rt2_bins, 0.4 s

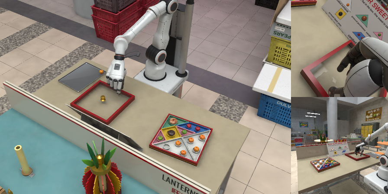R 465 -4 71, 1 2 -100, 92 40 2, 27, tips 21 32 177, 21 100 178, 9 62 105, -14 57 94, -31 56 84. Base. Camera 1650 963 1348, -63 -41 -66, -56 83 2

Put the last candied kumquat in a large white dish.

0 93 47 128 128 128 101 204 128 128 128 128 128 128 128 128 128 128 128 128 128 128 128 128 128 128
